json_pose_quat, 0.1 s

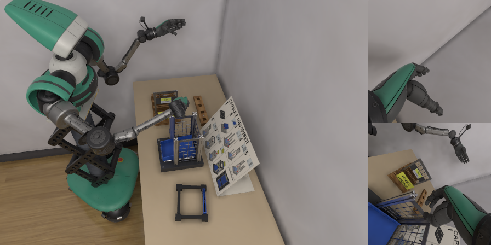R 572 -62 245, 34 24 -91, -35 93 12, 17, tips 15 31 124, 24 63 125, 6 63 125, -10 41 62, -22 40 57. L 502 418 440, 94 -32 10, -30 -94 -17, 96, tips 15 12 123, 21 -106 124, 4 -106 125, -13 -107 122, -28 -104 102. Base. Camera 634 -971 1209, -4 66 -75, 100 9 3
{"right": {"position": [0.572, -0.062, 0.245], "rotation": [0.191, -0.161, 0.964, 0.094], "gripper": 0.017, "thumb": [0.015, 0.031, 0.124], "index": [0.024, 0.063, 0.125], "middle": [0.006, 0.063, 0.125], "ring": [-0.010, 0.041, 0.062], "little": [-0.022, 0.040, 0.057]}, "left": {"position": [0.502, 0.418, 0.440], "rotation": [0.057, 0.649, -0.163, 0.741], "gripper": 0.096, "thumb": [0.015, 0.012, 0.123], "index": [0.021, -0.106, 0.124], "middle": [0.004, -0.106, 0.125], "ring": [-0.013, -0.107, 0.122], "little": [-0.028, -0.104, 0.102]}, "base": [0.000, 0.000, 0.000]}

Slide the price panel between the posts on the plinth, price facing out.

{"right": {"position": [0.573, -0.062, 0.261], "gripper": 0.018, "index": [0.024, 0.064, 0.125], "ring": [-0.010, 0.041, 0.064], "little": [-0.022, 0.040, 0.058]}}
